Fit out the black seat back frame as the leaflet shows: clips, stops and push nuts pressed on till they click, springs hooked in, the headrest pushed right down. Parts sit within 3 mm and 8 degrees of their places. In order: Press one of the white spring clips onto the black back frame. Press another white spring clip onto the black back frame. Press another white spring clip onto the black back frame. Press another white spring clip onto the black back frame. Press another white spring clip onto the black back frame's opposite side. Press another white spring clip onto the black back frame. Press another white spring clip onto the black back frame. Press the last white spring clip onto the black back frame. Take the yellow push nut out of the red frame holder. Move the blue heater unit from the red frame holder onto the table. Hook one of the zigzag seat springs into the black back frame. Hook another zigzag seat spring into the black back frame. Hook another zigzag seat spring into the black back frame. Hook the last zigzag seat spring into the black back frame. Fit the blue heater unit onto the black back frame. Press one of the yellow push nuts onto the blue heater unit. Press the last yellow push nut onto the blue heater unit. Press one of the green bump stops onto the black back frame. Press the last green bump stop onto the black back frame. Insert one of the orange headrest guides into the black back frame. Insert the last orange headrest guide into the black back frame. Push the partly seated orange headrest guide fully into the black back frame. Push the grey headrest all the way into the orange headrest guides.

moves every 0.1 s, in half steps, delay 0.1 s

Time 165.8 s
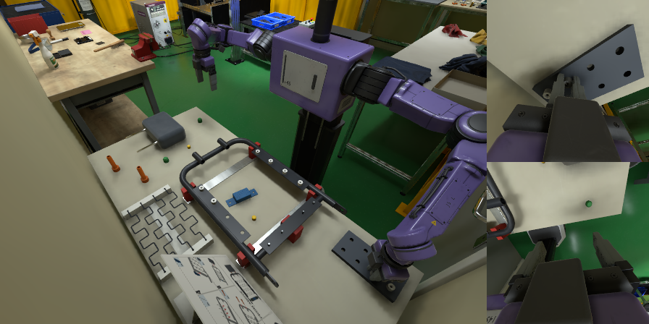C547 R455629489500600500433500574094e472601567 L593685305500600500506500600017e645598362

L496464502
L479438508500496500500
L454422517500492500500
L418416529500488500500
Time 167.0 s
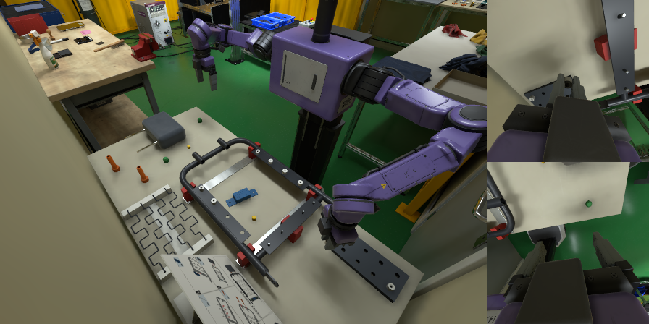C547 R455629489500600500433500574094e472601567 L551659320500600500485500599017e623585353

L353474557500480502500e377464489
L351478556500480502500e372474496
L351480554500480502500
L351486554500480502500
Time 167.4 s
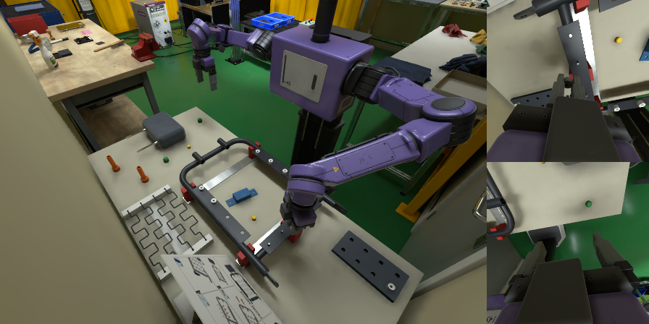C547 R455629489500600500433500574094e472601567 L530656328500600500476500597017e608580352

L351490554500480502500
L351500556500480502500e359504535
L353508555500482502500e361518543
L366524550500482502500e372532548
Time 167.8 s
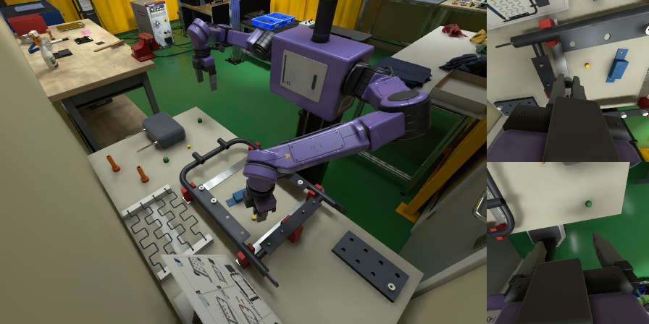C547 R455629489500600500433500574094e472601567 L506654337500600500465500594017e585578355

L385538542500484502500e388542550
L421546528
L452544515500494502500
L479530504
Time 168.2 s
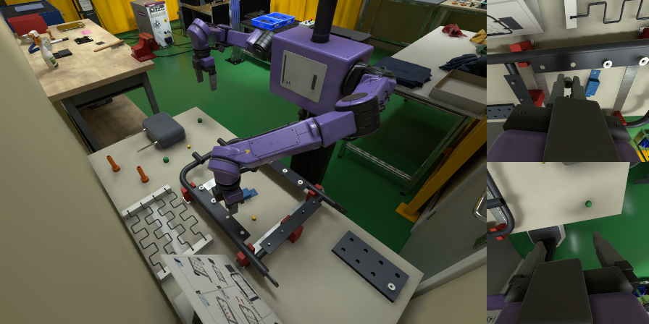C547 R455629489500600500433500574094e472601567 L486659345501600501456500590017e565584363

hold
L500506496
hold
hold
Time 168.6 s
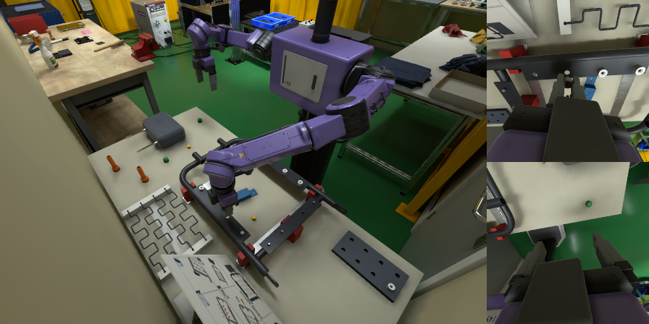C547 R455629489500600500433500574094e472601567 L483663346500600501455499589017e562586365

hold
L500514498498498500500
L500526498
L500536498
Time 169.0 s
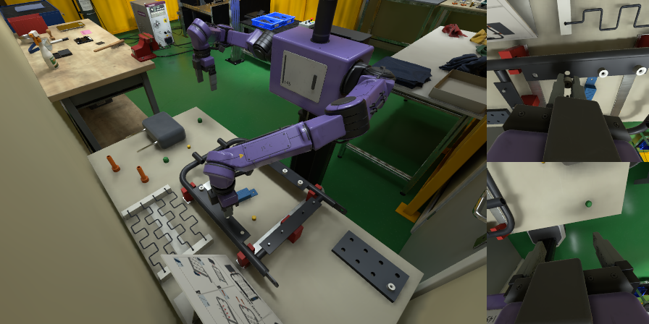C547 R455629489500600500433500574094e472601567 L483664345500600500455500589017e562587365

L500534498
L500532498
L500528500
L500520500
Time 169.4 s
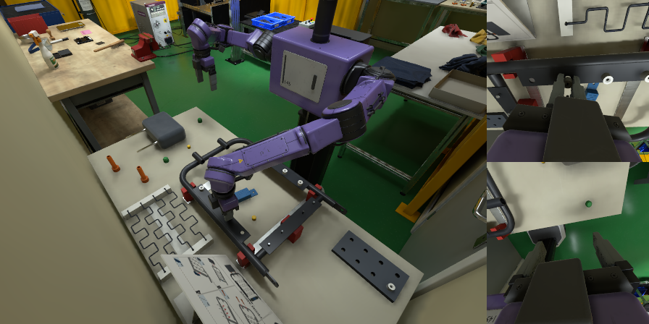C547 R455629489500600500433500574094e472601567 L483670345500600500455500589017e561590365

hold
hold
hold
L502506500
L500502500
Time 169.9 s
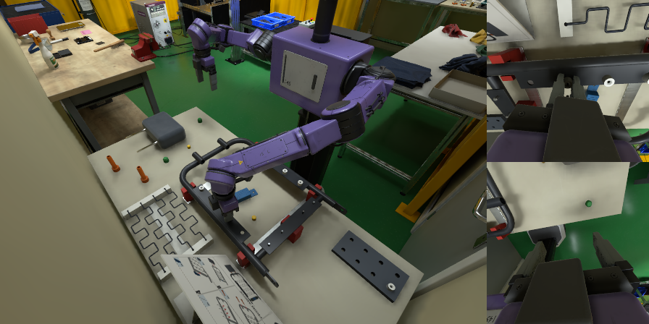C547 R455629489500600500433500574094e472601567 L483670345500600500455500589017e560590365

L500500500
L500498500
L500496500
hold
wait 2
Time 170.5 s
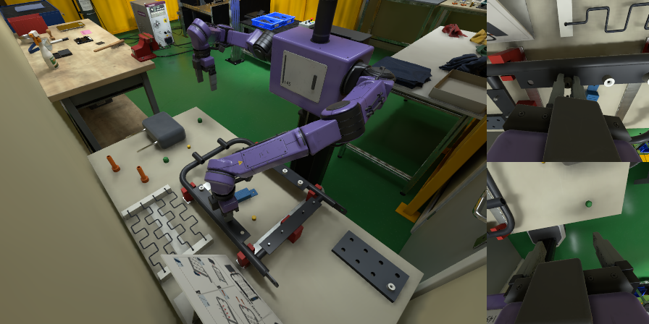C547 R455629489500600500433500574094e472601567 L483670345500600500455500589017e560590366

L500498500
L500500500500500500523
hold
hold
hold
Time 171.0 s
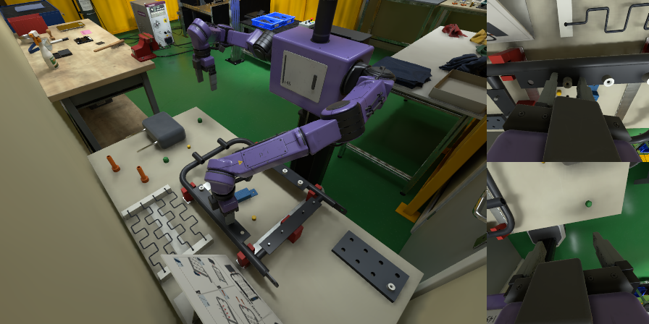C547 R455629489500600500433500574094e472601567 L483670345500600500455500589040e560590366

L502498500
L502484500
L504466498
L519444492e528468485
L540432482500498500500e549458473
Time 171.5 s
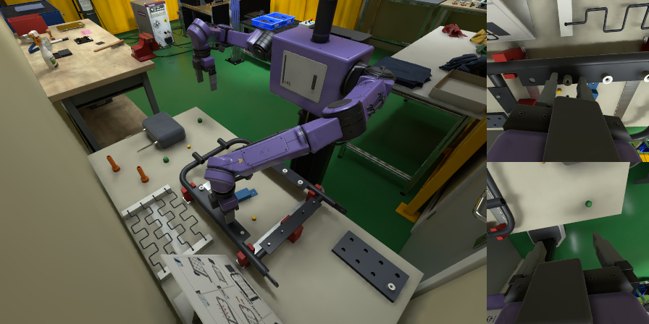C547 R455629489500600500433500574094e472601567 L483667345500600500455500589040e561588365

L576434466500496500500e585452457
L610446452500494500500
L633464442500492500500
L643478439500490500500
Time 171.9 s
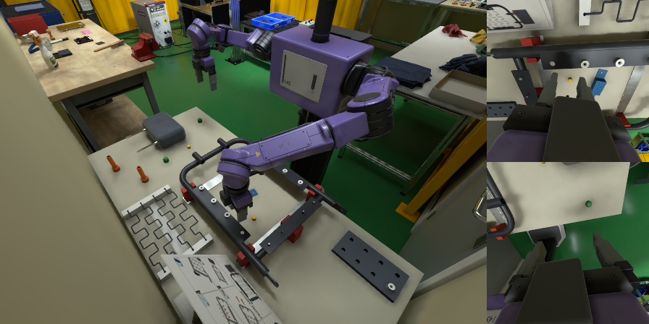C547 R455629489500600500433500574094e472601567 L495657340499600499453501588040e572581360

L647492440502490498500e634486466
L647498440502490498500e634498474
L647504440502492498500e633510482
L650508438500492498500e630516490
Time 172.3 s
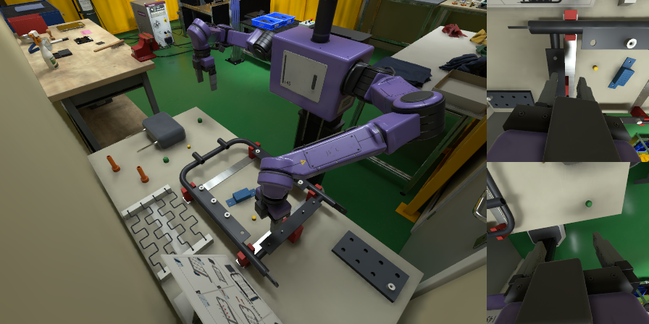C547 R455629489500600500433500575094e472601567 L522655328499600499447500585040e600577353

L650512438500492498500e623524497
L650514438500490498500e620530505
L648518438500490498500
L648520438500490498500
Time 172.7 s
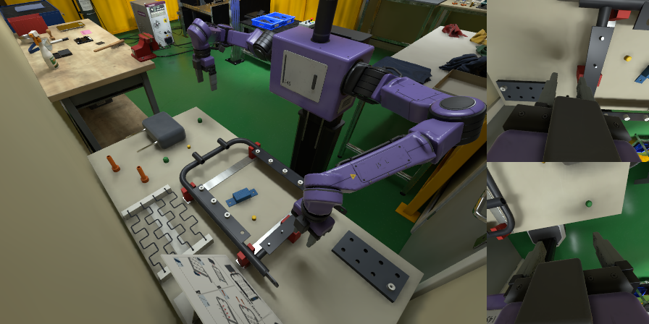C547 R455629489500600500433500574094e472601567 L546657318499600499443500582040e620582353

L646524437500492498500
L647528440500492498500
L645532439500492498500
L645536439500490498500
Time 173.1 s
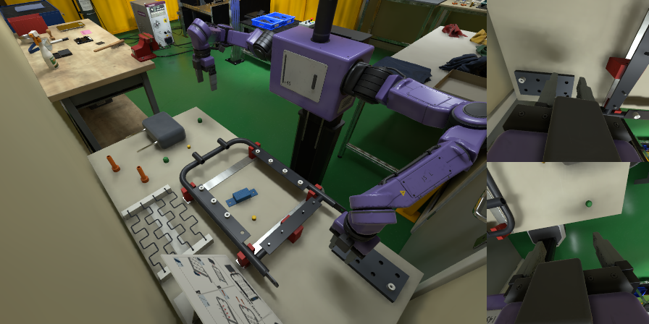C547 R455629489500600500433500574094e472601567 L566660309499600499440500580040e632587356

L643544439500490498500
L639550441500490498500
L624560447500492498500
L605566457500492498500
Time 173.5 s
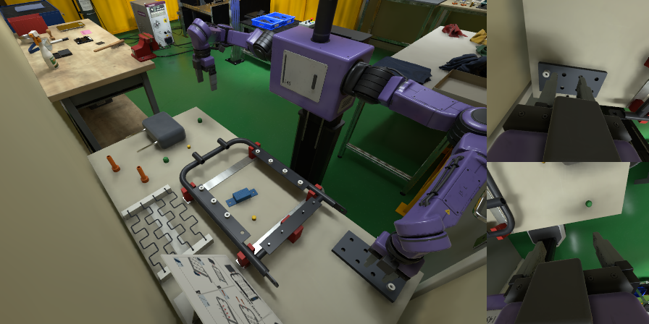C547 R455629489500600500433500574094e472601567 L589667300500600500436500577040e643594361

L572564470
L542552482
L519534492
L506516497
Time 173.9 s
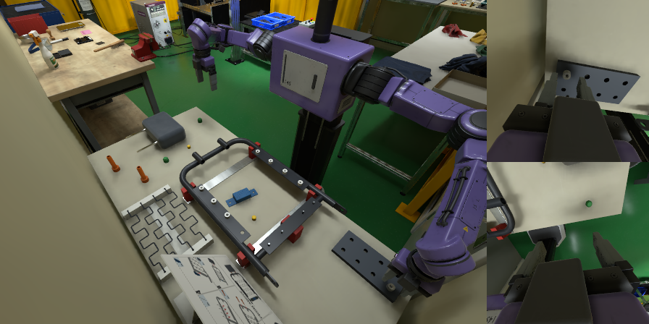C547 R455629489500600500433500574094e472601567 L601677295500600500433500575040e645596362

hold
hold
hold
L500516502
L499530506
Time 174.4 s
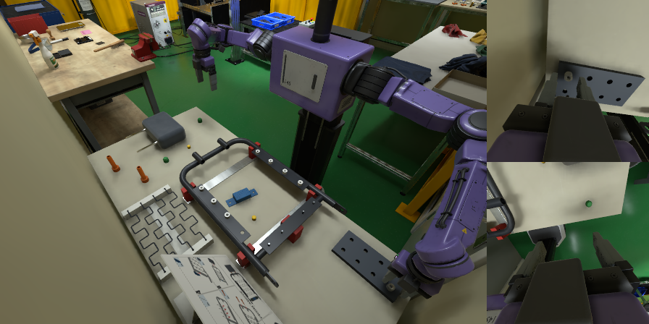C547 R455629489500600500433500574094e472601567 L602678295500600500434500575040e644596362

L501540506
L502536504
L500524500
L500512500500500502460
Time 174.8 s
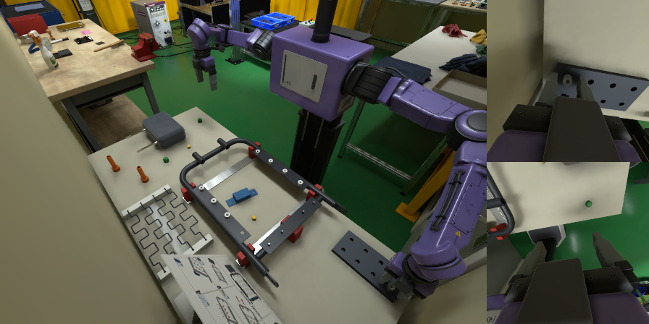C547 R455629489500600500433500574094e472601567 L602684295500600500434500575040e643596361

hold
hold
L500500500
hold
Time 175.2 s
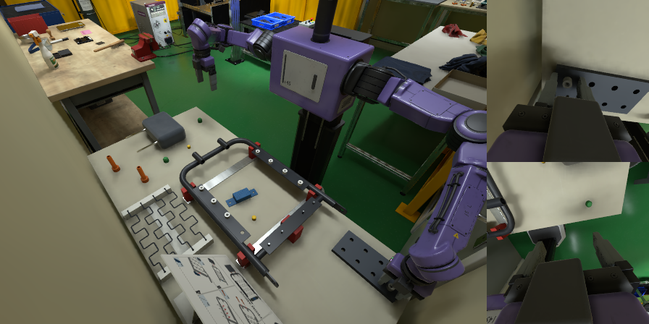C547 R455629489500600500433500574094e472601567 L602685295500600500434500575040e643596360

hold
hold
hold
L500496500
L500482500
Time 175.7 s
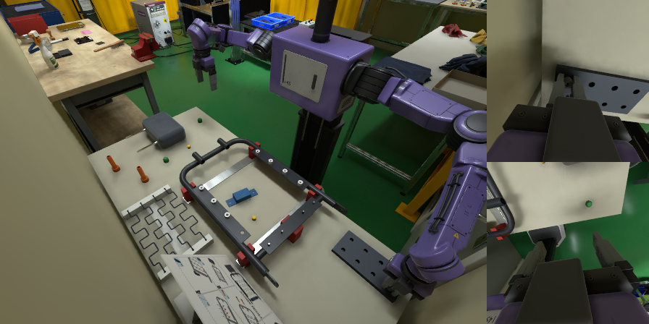C547 R455629489500600500433500574094e472601567 L602685295500600500434500575017e643596360

L496460502
L473434509
L446416520
L408412532
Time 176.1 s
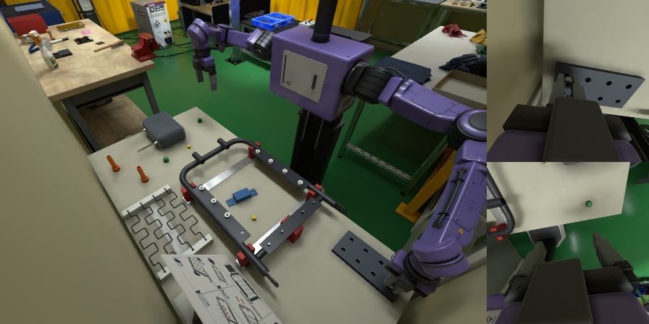C547 R455629489500600500433500574094e472601567 L600679296499600500433500575017e645596362

L381418541
L360432547e451462473
L352442550e435456469
L349452554e423454468
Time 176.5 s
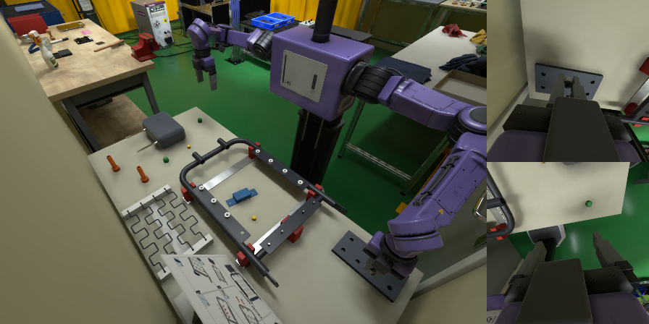C547 R455629489500600500433500575094e472601567 L581665302500600499433501575017e641593360

L347458554e409450468
L345462556e400448473
L343468555e390450478
L341472555e381460483
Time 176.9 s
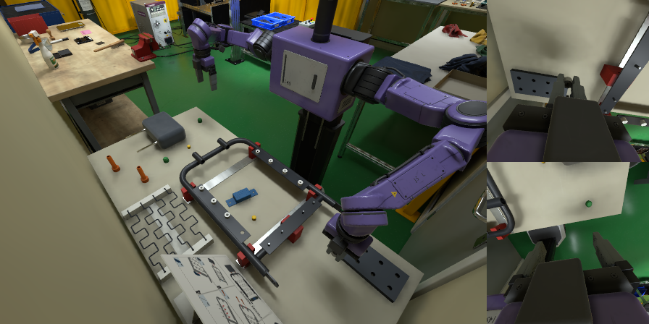C547 R455629489500600500433500574094e472601567 L556659311500600500433500575017e627585354

L343476553e374466490
L341482553e367476498
L341486553e364482507
L341494555e360494515
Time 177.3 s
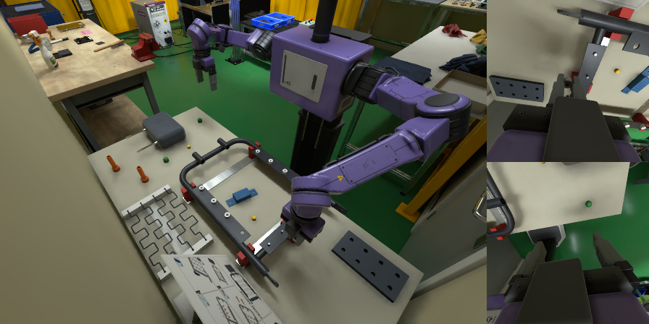C547 R455629489500600500433500574094e472601567 L530655320500600500433500575017e607578352

L343504553e358506525
L354520551e366522530
L373536543e380534533
L410546531e413536527
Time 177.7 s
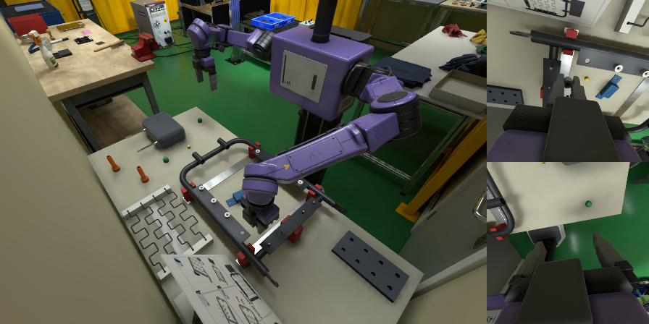C547 R455629489500600500433500574094e472601567 L505656329501600500434500575017e583578356

L446548516e448532518
L477534506e477520508
Le492512501
hold
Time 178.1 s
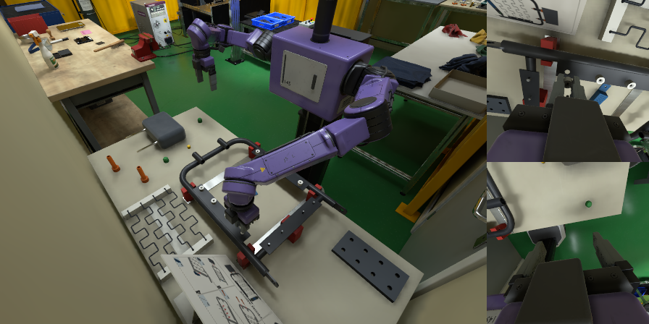C547 R455629489500600500433500574094e472601567 L495663332500600500434500575017e572584359

L500500498
hold
hold
hold
L500514498
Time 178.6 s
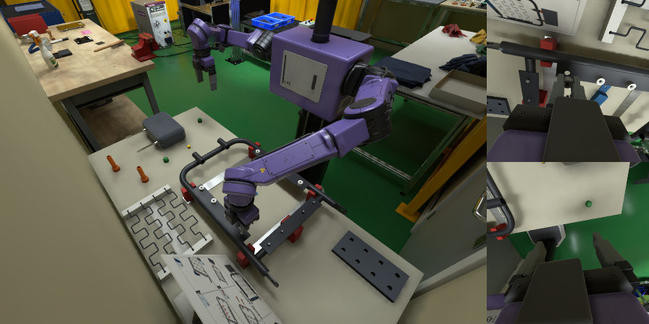C547 R455629489500600500433500575094e472601567 L495663332500600500434500575017e571584359

L500526496500500498500
L500536496
L500534496
L500532498
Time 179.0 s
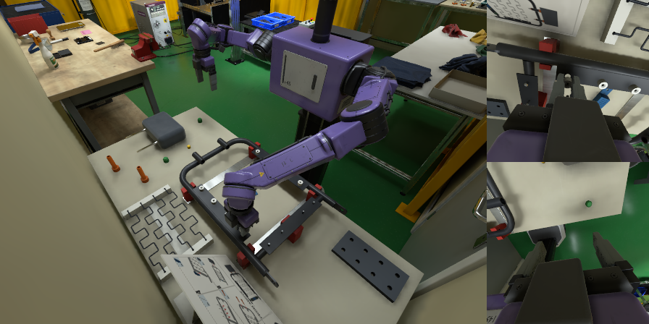C547 R455629489500600500433500575094e472601567 L495667331501600500433500575017e570586360

L500528500
L500520500
hold
hold
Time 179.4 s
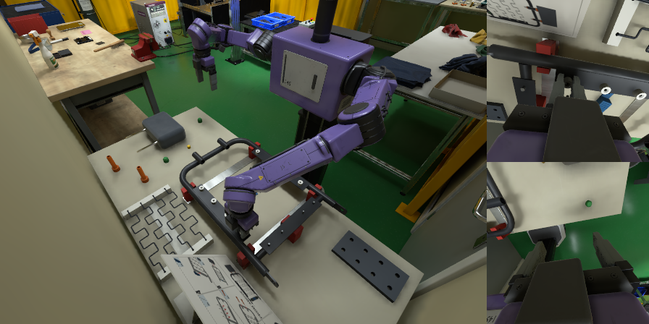C547 R455629489500600500433500574094e472601567 L495670331500600500434500575017e569588360

hold
L500506500
L502502500
L502500500
L502498500
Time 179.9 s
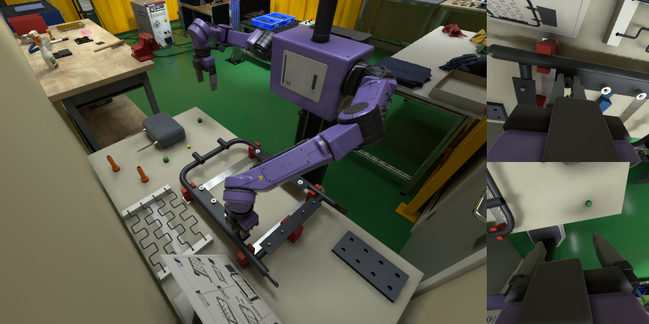C547 R455629489500600500433500574094e472601567 L495670331500600500434500575017e569588360

hold
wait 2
L500500500500498500523
hold
hold
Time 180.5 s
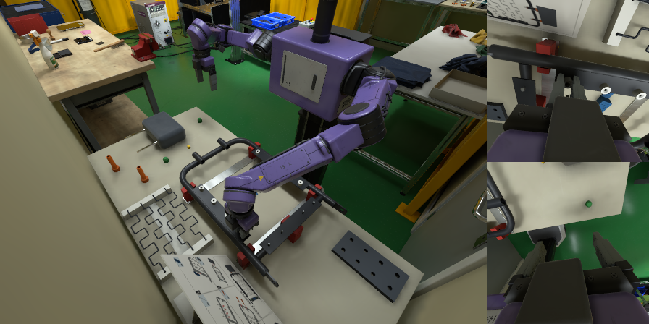C547 R455629489500600500433500575094e472601567 L495670331500600500433500575028e570588360

hold
L500498500
L502482500
L504464502
L512456521e525470491
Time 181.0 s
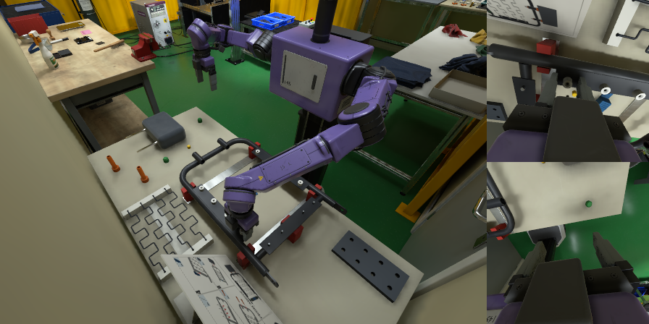C547 R455629489500600500433500574094e472601567 L495670331500600500433500574040e570588360

L521462545500498500500
L536492578500494498500
L547526602500490500500
L547566602500488498500e531484491
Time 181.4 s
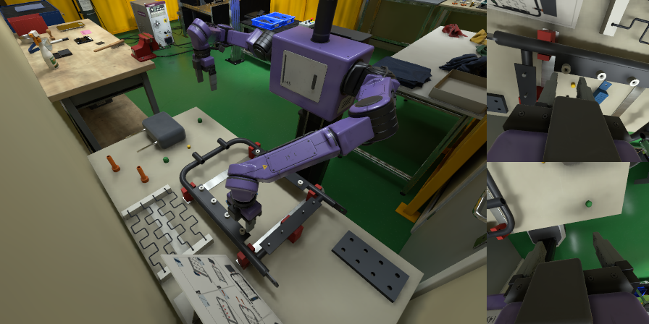C547 R455629489500600500433500574094e472601567 L498664337500600500432500573040e575582358

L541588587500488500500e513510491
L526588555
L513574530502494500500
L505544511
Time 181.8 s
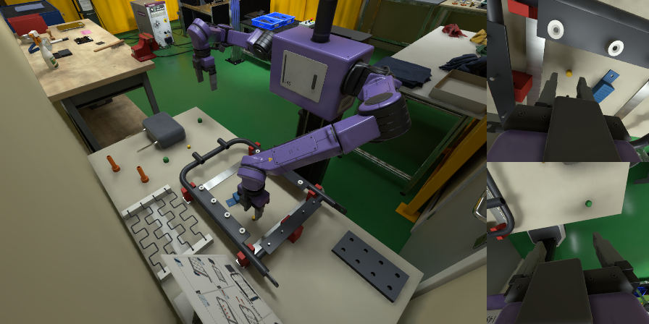C547 R455629489500600500433500575094e472601567 L505676352500600499428501569040e578581357

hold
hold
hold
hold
